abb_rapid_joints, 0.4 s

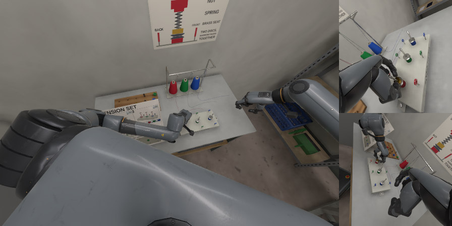R joints 35 68 -41 104 102 -62 -52, 531 -229 222, -1 0 -100, 15 99 -1, 19, tips 17 22 107, 26 71 109, 6 44 75, -13 40 66. L joints 17 40 -73 111 -10 -64 78, 420 41 65, 1 0 -100, -99 16 -1, 7, tips 17 -29 108, 25 -59 109, 6 -45 64, -14 -42 56. Torso joints 856. Base. Head 22 62. Camera 110 24 741, 44 17 -88, 37 -93 0
T_ROB_R: MoveAbsJ [34.7,68.5,-41.5,103.7,102.1,-62.1,-52.3], vmax, fine, tool0;
T_ROB_R: g_MoveTo 19.2;
T_ROB_R: Set_thumb [17.2,21.7,107.3];
T_ROB_R: Set_index [26.2,70.9,109.1];
T_ROB_R: Set_middle [5.6,43.9,74.5];
T_ROB_R: Set_ring [-13.1,40.3,66.3];
T_ROB_L: MoveAbsJ [17.5,39.7,-73.4,110.5,-10.0,-64.4,78.1], vmax, fine, tool0;
T_ROB_L: g_MoveTo 6.8;
T_ROB_L: Set_thumb [16.9,-28.8,108.2];
T_ROB_L: Set_index [25.0,-59.2,109.2];
T_ROB_L: Set_middle [5.6,-45.0,63.8];
T_ROB_L: Set_ring [-13.5,-42.3,56.4];
Set_torso [855.9];
Set_base [0.0,0.0,0.0];
Set_head [21.7,62.0];

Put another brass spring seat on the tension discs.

T_ROB_R: Set_thumb [17.2,21.1,107.4];
T_ROB_R: Set_index [26.5,70.9,109.0];
T_ROB_R: Set_middle [5.6,43.9,74.4];
T_ROB_R: Set_ring [-13.2,40.5,66.2];
T_ROB_L: MoveAbsJ [17.5,39.7,-73.4,110.6,-10.0,-64.5,78.1], vmax, fine, tool0;
T_ROB_L: g_MoveTo 13.0;
T_ROB_L: Set_thumb [16.9,-25.6,108.2];
T_ROB_L: Set_index [26.0,-66.2,109.2];
T_ROB_L: Set_middle [5.6,-43.4,72.3];
T_ROB_L: Set_ring [-13.5,-40.1,64.7];
